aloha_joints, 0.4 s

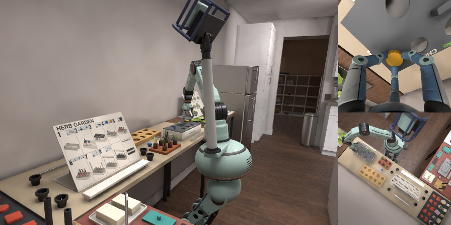R joints 47 33 92 7 50 -74, 355 -397 94, -1 0 -100, 92 40 -1, 33, tips 0 -25 146, 22 12 146, -19 12 146. Torso joints 275. Base. Camera -456 1254 517, 51 -84 -19, -85 -52 3
[0.818, 0.578, 1.598, 0.115, 0.881, -1.294, 0.23, 0.000, -0.025, 0.146, 0.022, 0.012, 0.146, -0.019, 0.012, 0.146, 0.275, 0.000, 0.000, 0.000]

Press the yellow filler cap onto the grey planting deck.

[0.816, 0.598, 1.600, 0.118, 0.861, -1.295, 0.13, 0.000, 0.000, 0.133, -0.011, -0.006, 0.124, 0.012, -0.005, 0.125, 0.275, 0.000, 0.000, 0.000]
